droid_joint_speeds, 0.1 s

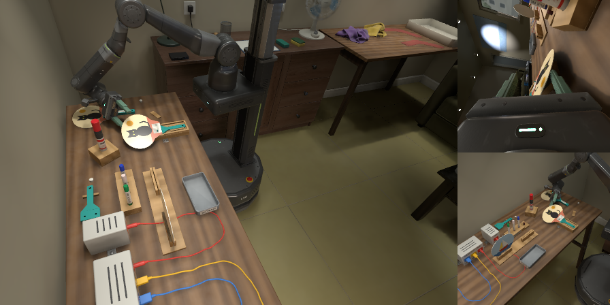R joints 8 72 59 64 103 114, 572 94 79, -32 93 -17, 36 -5 -93, 69. Torso joints 462. Base. Camera 720 1051 781, -42 -59 -69, -86 51 9

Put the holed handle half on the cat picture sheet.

[0.01, 0.00, -0.01, -0.01, 0.01, 0.00, 0.16, 0.000, 0.000, 0.000, 0.00]
